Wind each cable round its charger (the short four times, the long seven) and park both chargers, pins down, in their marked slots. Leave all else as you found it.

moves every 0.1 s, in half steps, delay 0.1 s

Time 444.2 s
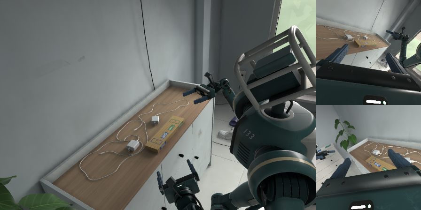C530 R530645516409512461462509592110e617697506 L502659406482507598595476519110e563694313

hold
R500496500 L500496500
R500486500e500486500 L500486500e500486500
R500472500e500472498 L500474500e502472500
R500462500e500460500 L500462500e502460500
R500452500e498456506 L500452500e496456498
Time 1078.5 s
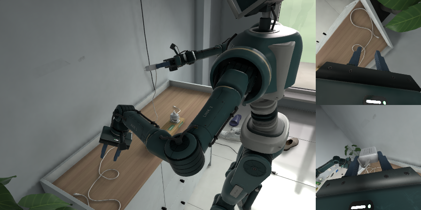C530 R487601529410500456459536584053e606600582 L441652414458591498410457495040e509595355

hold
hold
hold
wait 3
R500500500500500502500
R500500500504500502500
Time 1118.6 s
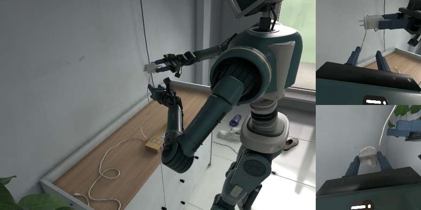C530 R487602529410500456542529414051e606600581 L484623512457500590584536540046e505625387

L461502552495500512500
L477500545498500502500
L486500531498500500462
L493500518
L501500510500500498500
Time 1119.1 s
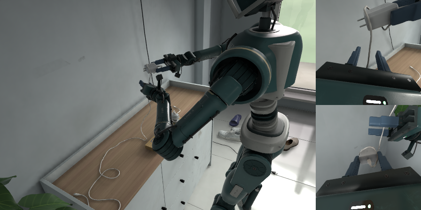C530 R487602529410500456542529414051e606600581 L473624524457500590578551537036e499623399

L506500508502500496500
L511500509504500492500
L513502511505500488500
L517504513509500483500
L521506517511500479500
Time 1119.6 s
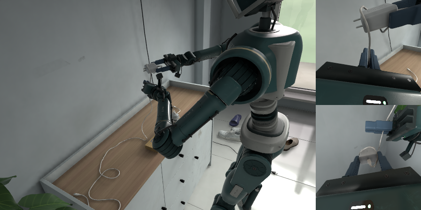C530 R487602529410500456542529414051e606600581 L475624526457501590581545538007e499625401

L525504521511500477500
L525506523513500473500
L525508523512500471500
L525510521513500473500
L523508519513500477500
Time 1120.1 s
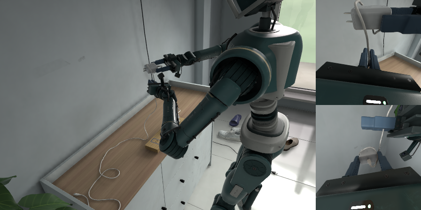C530 R487602529410500456542529414051e606600581 L483626532457501590589519542007e506632408

L519508515509500481500
L513506509505500488500
L506504504
hold
hold
